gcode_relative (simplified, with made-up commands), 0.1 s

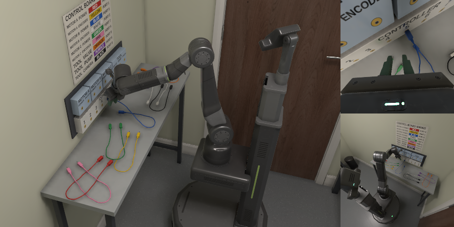R 596 59 137, 39 -20 -90, -44 -90 0, 25. Base. Camera -84 1381 1177, 22 -77 -60, -96 -29 1

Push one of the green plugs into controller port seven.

G91 G1 X-3.4 Y16.9 Z-10.7 A-0.2 B0.1 C-7.0 S25.0
